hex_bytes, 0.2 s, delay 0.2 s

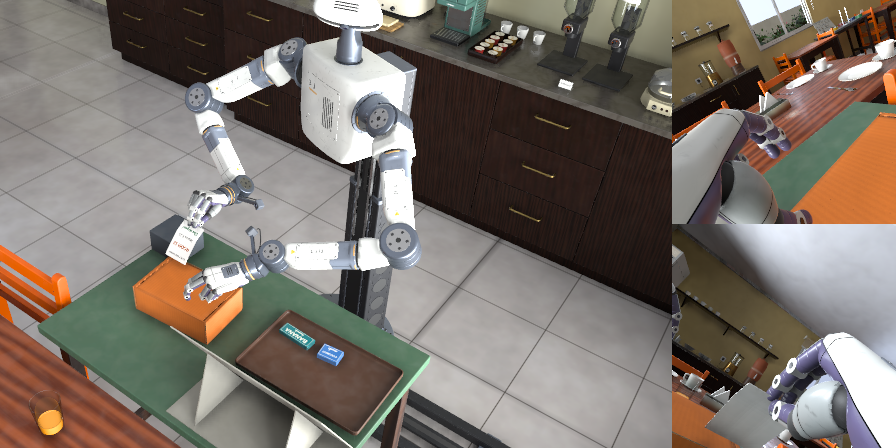R -319 1273 1585, -49 44 -75, -24 -90 -37, 0, tips 15 41 124, 23 52 125, 6 52 125, -10 42 56, -22 42 51. L -262 1296 1324, -52 85 2, 76 45 46, 62, tips 15 -9 124, 24 -85 125, 7 -86 125, -10 -40 66, -21 -39 60. Base. Camera 1445, 4 62 79, 100 -7 0

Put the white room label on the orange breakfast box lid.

94C8E59C57EA81A7FDFFF8008008008008008008008008008008008008008008008008008008008008005A6800800800800800800800800800800800800800800800800800800
